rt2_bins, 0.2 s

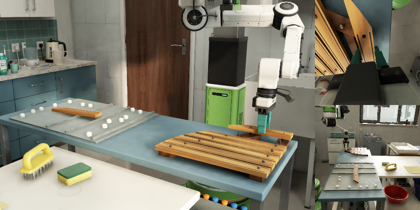R 467 371 56, 0 0 -100, -100 0 0, 41. Base. Camera 1677 675 470, -81 -52 -27, -54 84 0

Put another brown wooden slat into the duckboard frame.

0 128 128 127 128 128 128 170 128 128 128
